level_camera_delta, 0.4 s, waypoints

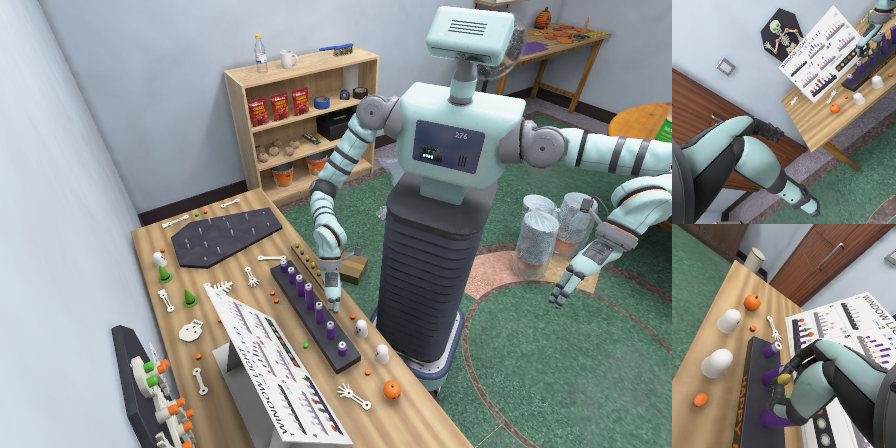R -17 851 642, 0 100 0, -2 0 -100, 4, tips 15 26 90, 16 47 92, 5 38 54. L 451 585 481, 0 100 0, 80 0 60, 81, tips 13 10 103, 18 -89 104, 3 -90 105. Base. Camera 957, -1 65 76, 100 2 0

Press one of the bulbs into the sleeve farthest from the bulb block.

R513487418499488500497t501504498i501496498m500500500 L500500500500500500500 B500500500
